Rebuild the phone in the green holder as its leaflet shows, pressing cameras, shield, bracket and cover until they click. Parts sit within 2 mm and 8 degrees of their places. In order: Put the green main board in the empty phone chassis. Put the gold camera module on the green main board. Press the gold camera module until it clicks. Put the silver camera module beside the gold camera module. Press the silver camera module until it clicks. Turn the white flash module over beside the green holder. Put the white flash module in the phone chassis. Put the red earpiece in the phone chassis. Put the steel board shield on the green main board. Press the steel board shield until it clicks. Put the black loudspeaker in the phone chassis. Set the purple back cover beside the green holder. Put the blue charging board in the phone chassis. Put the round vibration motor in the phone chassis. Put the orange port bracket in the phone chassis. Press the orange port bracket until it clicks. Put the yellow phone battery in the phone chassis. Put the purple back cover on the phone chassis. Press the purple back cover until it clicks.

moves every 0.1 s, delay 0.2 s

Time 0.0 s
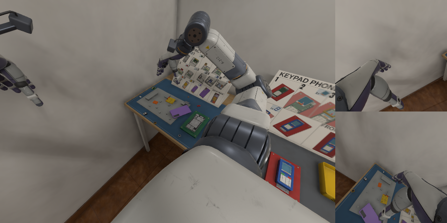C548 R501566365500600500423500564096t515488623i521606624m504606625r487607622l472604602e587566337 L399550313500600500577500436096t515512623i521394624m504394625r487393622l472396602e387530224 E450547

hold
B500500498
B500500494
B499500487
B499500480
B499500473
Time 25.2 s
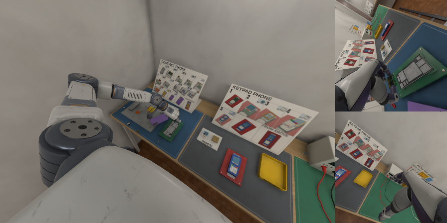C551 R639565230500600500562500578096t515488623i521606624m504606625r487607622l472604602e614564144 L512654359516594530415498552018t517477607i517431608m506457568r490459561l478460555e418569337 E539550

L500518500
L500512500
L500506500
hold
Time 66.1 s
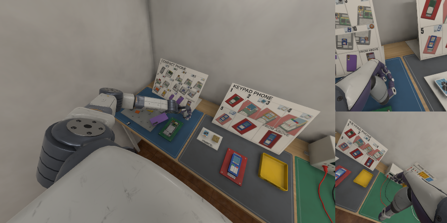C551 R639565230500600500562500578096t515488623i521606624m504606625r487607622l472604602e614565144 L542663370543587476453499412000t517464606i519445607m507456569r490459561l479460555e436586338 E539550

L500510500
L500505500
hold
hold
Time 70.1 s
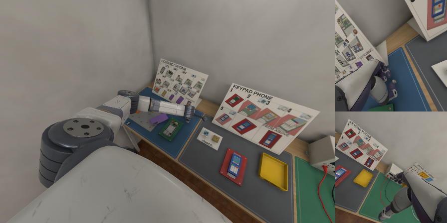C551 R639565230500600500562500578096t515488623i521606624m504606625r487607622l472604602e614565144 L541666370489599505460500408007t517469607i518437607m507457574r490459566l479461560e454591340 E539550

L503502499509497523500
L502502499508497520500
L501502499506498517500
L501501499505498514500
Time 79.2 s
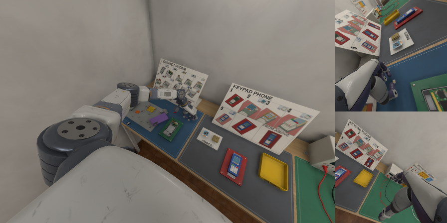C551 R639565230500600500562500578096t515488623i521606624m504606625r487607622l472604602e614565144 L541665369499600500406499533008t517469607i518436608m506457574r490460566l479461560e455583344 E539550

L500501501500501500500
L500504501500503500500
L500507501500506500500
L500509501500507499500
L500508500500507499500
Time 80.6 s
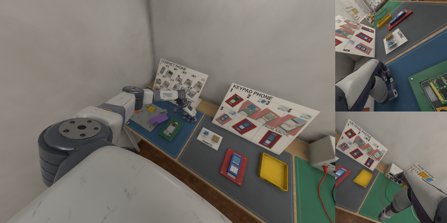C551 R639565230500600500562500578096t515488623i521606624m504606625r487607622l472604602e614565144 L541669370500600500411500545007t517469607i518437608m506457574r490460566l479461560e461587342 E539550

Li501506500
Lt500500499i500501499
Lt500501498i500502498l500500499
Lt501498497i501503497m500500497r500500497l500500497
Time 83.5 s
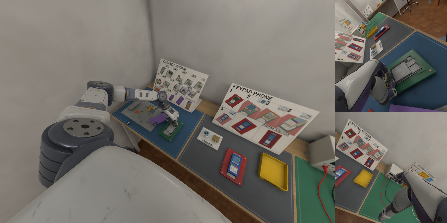C551 R639565230500600500562500578096t515488623i521606624m504606625r487607622l472604602e614565144 L508664358500600500416500555002t518466606i518443608m507456564r490458558l478458552e428578339 E539550

L500503500
L500503500
hold
hold
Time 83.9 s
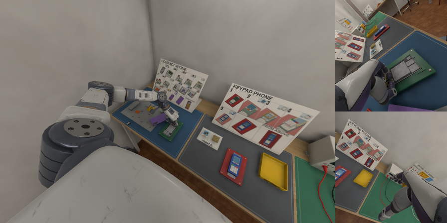C551 R639565230500600500562500578096t515488623i521606624m504606625r487607622l472604602e614565144 L508666358500600500416500554002t518466606i518443608m507456564r490458558l478458552e428578339 E539550

Lt500498499i500502498
Lt500499500i500501500
Lt500502500i500498500
Lt500504500i499496500
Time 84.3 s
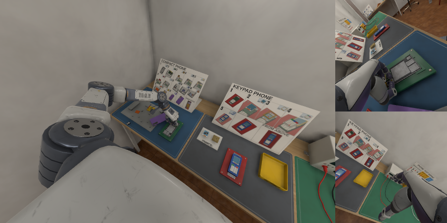C551 R639565230500600500562500578096t515488623i521606624m504606625r487607622l472604602e614565145 L508666359500600500416500554002t518466606i518443608m507456564r490458558l478458552e428578339 E539550

Lt500505500i499495500
Lt500502500
hold
Li500498501
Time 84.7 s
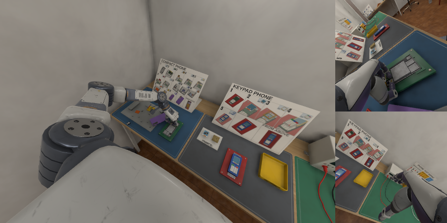C551 R639565230500600500562500578096t515488623i521606624m504606625r487607622l472604602e614565145 L508666358500600500416500554008t518470606i518439607m507456564r490458558l478458552e429578339 E539550

L500498500
L500492500
L501485501500497500500i500498500m500500502r500500502l500501501e495490502
L501479504500489500500i500499500m500501506r500501504l500502503e489484501
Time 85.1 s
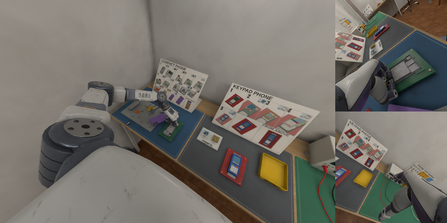C551 R639565230500600500562500578096t515488623i521606624m504606625r487607622l472604602e614565144 L508665358500600500416500554008t518470606i518437608m507456564r490458558l478458552e428578339 E539550

L502480509500480500500m500500506l500501502
L503488512500471500500t500499500m500500506r500500504l501502503
L504496514500465500500m500500504r500499503l501502503
L503500514501466500500m500500503r500500502
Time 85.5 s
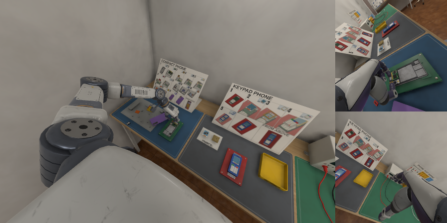C551 R639565230500600500562500578096t515488623i521606624m504606625r487607622l472604602e614565145 L509657361500600500407500536009t518470606i518436608m507456570r490459561l478460555e424573339 E539550

L503500513501468500500r500500502l500500502
L503500512500470500500i500501499
L504500511500471500500e498503498
L504500511500472500500r500501501l501499501e497514494
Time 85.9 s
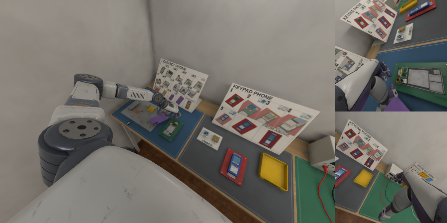C551 R639565230500600500562500578096t515488623i521606624m504606625r487607622l472604602e614565144 L510657367499600500401500487008t518469606i518436608m507456574r490459564l478462558e420569338 E539550

L503500513500469500500e497522491
L503500516501465500500e501524492
L504500517501461500500l500500501e507523495
L504500517501460500500
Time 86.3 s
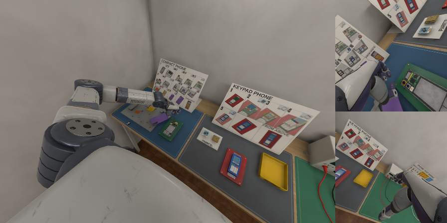C551 R639565230500600500562500578096t515488623i521606624m504606625r487607622l472604602e614565145 L512657372499600499416499446007t518469606i518437607m507456574r490460566l479461559e419574336 E539550

L504500517501459500500
L504500517501459500500
L504500517500460501500
L504500516500462501500e534518504
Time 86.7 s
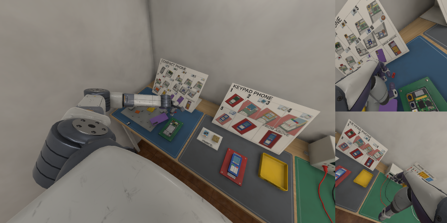C551 R639565230500600500562500578096t515488623i521606624m504606625r487607622l472604602e614565145 L513657379501600500459500409007t518469606i518437607m507456574r490460566l479461560e424583335 E539550

L504502514500466501500
L503504512500471501500
L502509509500478501500
L501515506500485501500
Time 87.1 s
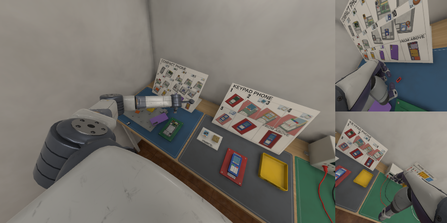C551 R639565230500600500562500578096t515488623i521606624m504606625r487607622l472604602e614565144 L515657386501600500511500401007t518469606i518437607m507456574r490460566l479461560e437592336 E539550

L501518503500492501500
L500515501
L500509500
L500504500
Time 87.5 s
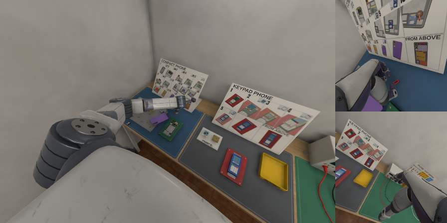C551 R639565230500600500562500578096t515488623i521606624m504606625r487607622l472604602e614565144 L515663388500600500530500405007t518469606i518437607m507456574r490460566l479461560e446597335 E539550

hold
hold
hold
L500503499
L500507500
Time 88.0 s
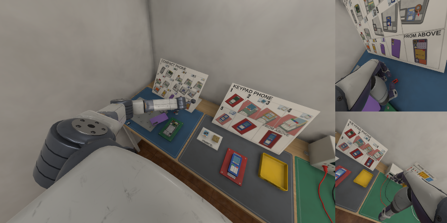C551 R639565230500600500562500578096t515488623i521606624m504606625r487607622l472604602e614565145 L515665388499600500530500405007t518469606i518437607m507456574r490460566l479461560e447598334 E539550

L500509500
L500508500
L500507500
L500505500
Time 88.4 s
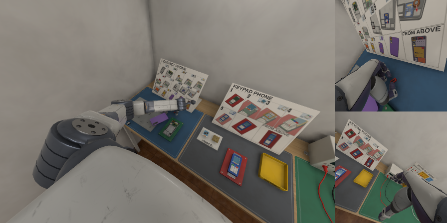C551 R639565230500600500562500578096t515488623i521606624m504606625r487607622l472604602e614565145 L515668388499600500530500405007t518469606i518437607m507456574r490460566l479461560e447598334 E539550

hold
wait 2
Lt500495500i500505500
hold
hold
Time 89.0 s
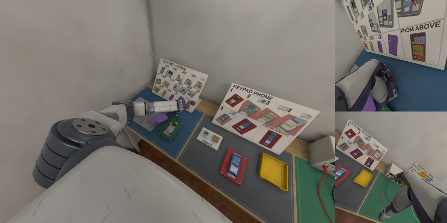C551 R639565230500600500562500578096t515488623i521606624m504606625r487607622l472604602e614565145 L515669388500600500530500405007t518469606i518437607m507456574r490460566l479461560e448599333 E539550

Li501505500
Lt500499500
Lt500504500i501505500
Lt500501499i500501499l500500499
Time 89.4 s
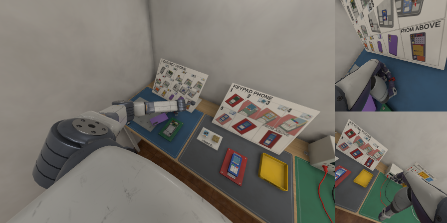C551 R639565230500600500562500578096t515488623i521606624m504606625r487607622l472604602e614565144 L515669388500600500530500405000t518464606i518442608m507456574r490460566l479461560e448599333 E539550

Lt500497498i500502498m500500497r500500497l500500497
L501496500t500495498i500503498l501500497
L501489500m500500497r500500497
L500479498500502499500m500500497r500500497l501499498e491490506
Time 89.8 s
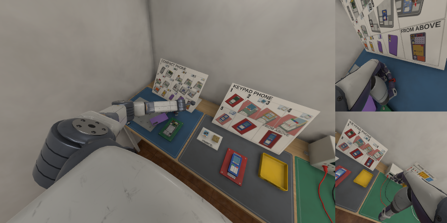C551 R639565230500600500562500578096t515488623i521606624m504606625r487607622l472604602e614565144 L515669388500600500530500405000t517466606i519445607m507456573r490460565l478461559e448599333 E539550

L500469493500506500500m500500497l500500498e485485507
L501470484500516500500m500500497r500500497l500500498e477484505
L502481471500529500500m500500497r500499497l500500498e467484500
L501493462499536500500e463485497
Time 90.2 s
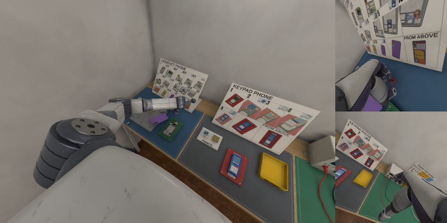C551 R639565230500600500562500578096t515488623i521606624m504606625r487607622l472604602e614565144 L515661387500600500526500403000t517466607i519445608m507456569r490460561l479460556e444595335 E539550

L501498462499537500500m500500497l500499498e467484497
L502502465499534500500
L502503469500531500500r500499499l500499499
L502508476500524500500
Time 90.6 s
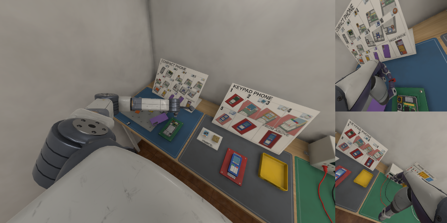C551 R639565230500600500562500578096t515488623i521606624m504606625r487607622l472604602e614565145 L516656373499600500479500402000t517466607i519445608m507456566r490459559l478460553e431589335 E539550

L501515484499516500500
L500517492499508500500
L500515497500503500500
L500510499500501499500
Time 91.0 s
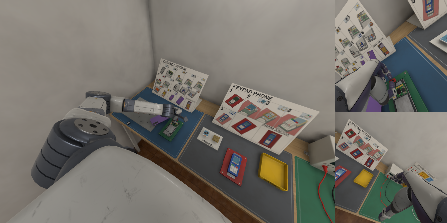C551 R639565230500600500562500578096t515488623i521606624m504606625r487607622l472604602e614565145 L517659362499600501446500416000t517466607i519445608m507456564r490458558l478459552e424586334 E539550

hold
hold
hold
hold
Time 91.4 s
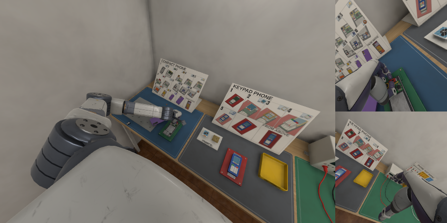C551 R639565230500600500562500578096t515488623i521606624m504606625r487607622l472604602e614565144 L517664361500600500444500417000t517466607i519445608m507456564r490458558l478459552e424588332 E539550

L501501501499499500500
L501502501498497500500
L501503501498496499500
L501503501498495499500
L500503500
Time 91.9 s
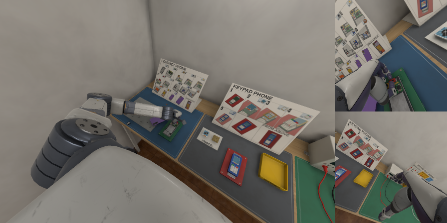C551 R639565230500600500562500578096t515488623i521606624m504606625r487607622l472604602e614565144 L517664362500600499445499416000t517466607i519445608m507456564r490458558l478459552e425588333 E539550

L500503500499498500500
hold
L500502500500500500500
hold
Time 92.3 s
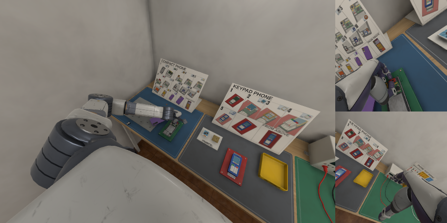C551 R639565230500600500562500578096t515488623i521606624m504606625r487607622l472604602e614565145 L517665362501600497449498414000t517466607i519445608m507456564r490458558l478459552e426589332 E539550

hold
hold
hold
Lt500498499i500502499
Lt501500500i500501500
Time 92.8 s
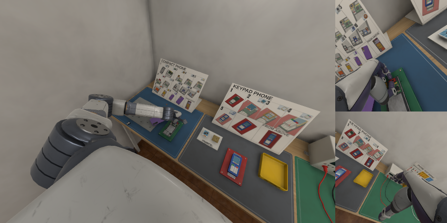C551 R639565230500600500562500578096t515488623i521606624m504606625r487607622l472604602e614565145 L517666362501600497449498414000t517465607i519445608m507456564r490458558l478459552e426589332 E539550

Lt500502500i500498500
Lt500505501i499495500
Lt500504500i499494500m500500501
Lt500501500i499495500m500501504r500501502l500500502
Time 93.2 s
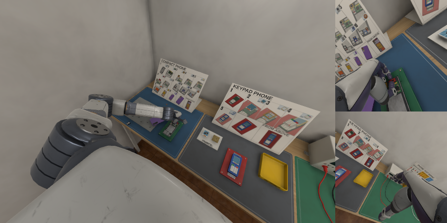C551 R639565230500600500562500578096t515488623i521606624m504606625r487607622l472604602e614565145 L517666362501600497449498414001t517466606i519444608m507456564r490458558l478459552e426589332 E539550

hold
Li500499500m500500505r500502503
L500499500m500500505r500502503l500500502
L500497500r500500502
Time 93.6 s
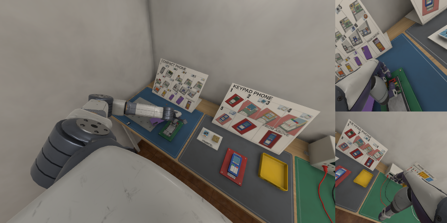C551 R639565230500600500562500578096t515488623i521606624m504606625r487607622l472604602e614565144 L517666362501600497449498414006t517468607i518438608m507457568r490459560l478459554e426589332 E539550

L500495500m499500503r500500502
L500494500r500500502l500500502
L500496501m500500502r500500502
L500498501r500499503l501501503
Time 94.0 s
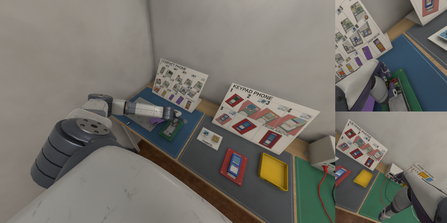C551 R639565230500600500562500578096t515488623i521606624m504606625r487607622l472604602e614565145 L517664361501600497449498414006t517468607i518438608m506457573r490460562l478459556e425589332 E539550

Ll501502502
Ll501502502
Ll500501501
L500496500t500510500i499490500
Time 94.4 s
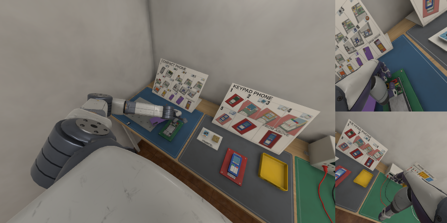C551 R639565230500600500562500578096t515488623i521606624m504606625r487607622l472604602e614565144 L517664362501600497449498414006t517468607i518438608m507457574r490460566l479461559e425589333 E539550

L500489500t499510500
L498484504500494501500
L493483510501484502500
L489488517502474503500t500501500e509502503
L486495522503467504500e517508504
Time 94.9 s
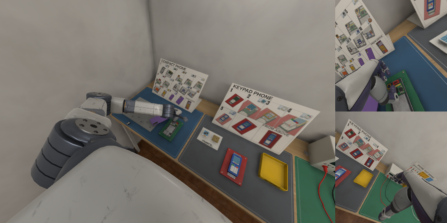C551 R639565230500600500562500578096t515488623i521606624m504606625r487607622l472604602e614565145 L517660362500600497452497412020t517478607i517429608m507457574r490460566l478461560e425587333 E539550

L484499526502462506500e523513503
L483500528502460506500e528515503
L483500529501459507500e532513504
L482501528500459507500e535511504
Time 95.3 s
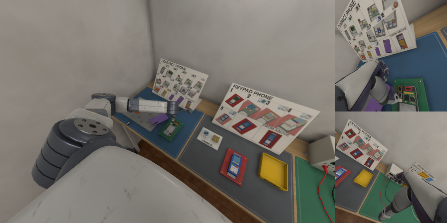C551 R639565230500600500562500578096t515488623i521606624m504606625r487607622l472604602e614565145 L511656371496600499496499400021t517478607i517428608m507457574r490460566l478461560e431590334 E539550

L483500527499461506500
L484500527498462506500
L485501524498466505500
L487502520498471505500
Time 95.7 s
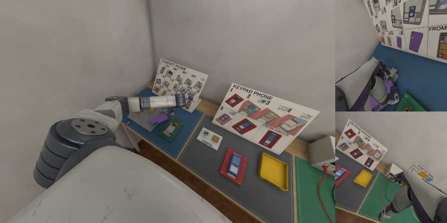C551 R639565230500600500562500578096t515488623i521606624m504606625r487607622l472604602e614565145 L503656383489599494552501415021t517478607i517428608m507457574r490460566l478461560e444595336 E539550

L488507515498477504500
L491513509499484502500
L493516504500490501500
L497513501
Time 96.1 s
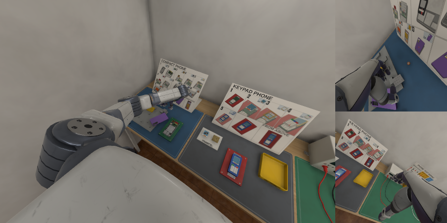C551 R639565230500600500562500578096t515488623i521606624m504606625r487607622l472604602e614565144 L497658391487598485583502445021t517478607i517428608m507457574r490460566l478461560e458596337 E539550

L499509500
hold
hold
hold
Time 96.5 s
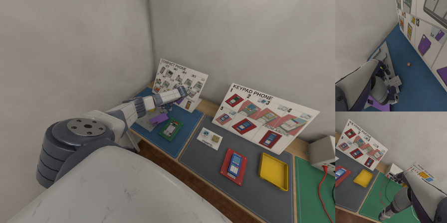C551 R639565230500600500562500578096t515488623i521606624m504606625r487607622l472604602e614565144 L496663392488598484588503453021t517478607i517428608m507457574r490460566l478461560e461597336 E539550

L499503499
L499507499
L500509499
L500508499
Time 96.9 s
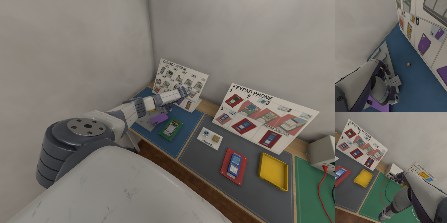C551 R639565230500600500562500578096t515488623i521606624m504606625r487607622l472604602e614565145 L495664392488598484588503453021t517478607i517428608m507457574r490460566l478461560e461597336 E539550

L500506499
L500504499
L500503500
hold
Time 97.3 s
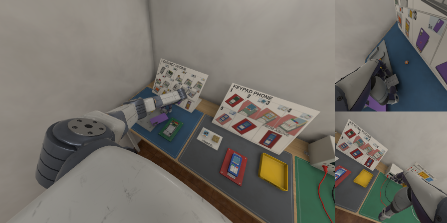C551 R639565230500600500562500578096t515488623i521606624m504606625r487607622l472604602e614565144 L495667392488598484588503452021t517478607i517428608m507457574r490460566l478461560e462598335 E539550

L500500500
hold
Lt500495500i500505500
hold
Li500505500
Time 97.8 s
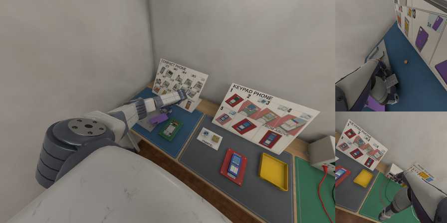C551 R639565230500600500562500578096t515488623i521606624m504606625r487607622l472604602e614565144 L495668392488598484588503452021t517478607i517428608m507457574r490460566l478461560e463599335 E539550

Lt501498500i501505500
Lt500502500i500501500
L500500500499500500500t500500499i500503499m500499499r500500499l501500499
L500499500t500498499i501503498m500500497r500500497l501500497
L500493500t500498499
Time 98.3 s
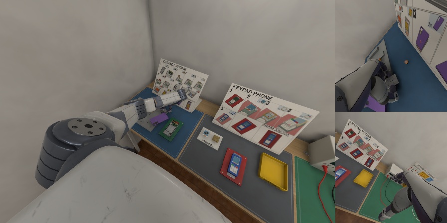C551 R639565230500600500562500578096t515488623i521606624m504606625r487607622l472604602e614565145 L495668392488598484588503452015t517475607i517434608m507457574r490460566l478461560e463599335 E539550

L500485500t500496499i501505498m500500497r500500497l501500497
L501475497501504499500m500500497r500500497l500500497e484492506
L504470492502510498500m500500497e475491506
L508477484504521497500m500500497r500500497l500499498e465495501
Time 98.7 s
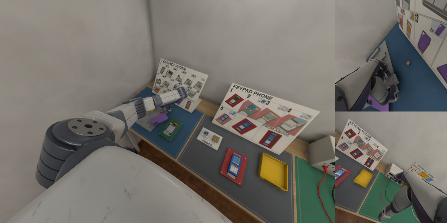C551 R639565230500600500562500578096t515488623i521606624m504606625r487607622l472604602e614565144 L495663391488598483588503452014t517475607i518434608m507457571r490460562l479461556e461598335 E539550

L512489475505532495500e458498496
L514497470505538493500m500500497r500499498l500499498e454496493
L514500471504538491500e456492493
L514501471502539490500
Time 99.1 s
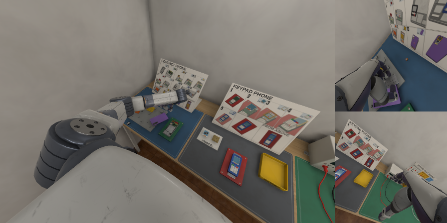C551 R639565230500600500562500578096t515488623i521606624m504606625r487607622l472604602e614565144 L499655384490599494565502424014t517475607i518434608m507457567r491460559l479460554e447595336 E539550

L514501472501539490500m500499499r499499499l500499499
L514500472500539490500
L514500473499538490500
L514500475498536491500
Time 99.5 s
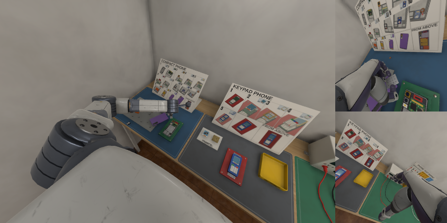C551 R639565230500600500562500578096t515488623i521606624m504606625r487607622l472604602e614565144 L506655372502600500514500401015t517475607i518434608m507456565r490459558l478459552e430591333 E539550

L513501477497533491500e479480498
L512503480496530492500
L509506485496525494500
L506513491497517496500
